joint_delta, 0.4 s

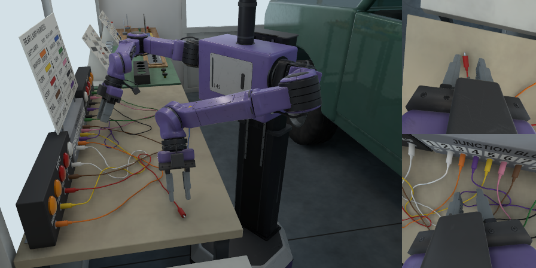R joints 102 77 80 127 -83 -87 90, 497 -291 108, 46 -2 -89, -19 -98 -8, 30. L joints 106 34 65 98 -71 -105 153, 565 209 63, 27 41 -87, 83 -56 0, 33. Torso joints 712. Base. Camera 1032 766 626, -62 -63 -46, -71 70 0

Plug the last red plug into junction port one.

R528739512578573475251500 L501494494504498498516500 B500500500
